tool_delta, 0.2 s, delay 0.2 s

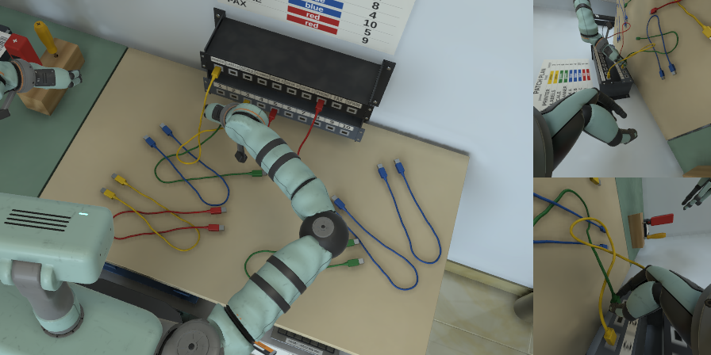R -65 1108 683, 22 82 53, -93 1 37, 4, tips 13 27 104, 14 49 105, 6 38 53. L -402 975 692, 0 74 67, -100 0 1, 13, tips 13 -21 104, 13 -58 105, 6 -36 62. Base. Camera 1219, 3 91 42, 100 -3 0

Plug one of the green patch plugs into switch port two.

R487502517497499497496t501511497i502488495m500500500 L500500500500500500499t500500500i500500500m500500500 B500500500
